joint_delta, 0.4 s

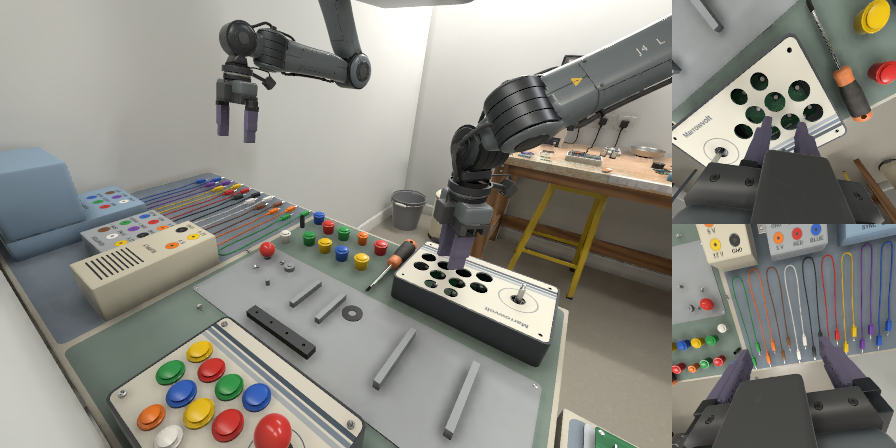R joints -31 -6 8 136 8 -95 -19, 275 -289 223, 17 0 -99, 0 -100 0, 94. L joints 23 59 -77 112 -52 -44 78, 226 269 78, 0 0 -100, -71 -70 0, 34. Torso joints 653. Base. Camera 750 375 400, -71 -51 -48, -60 80 4

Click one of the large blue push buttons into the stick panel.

R500500500500500499500500 L529324458476375400542500 B500500500
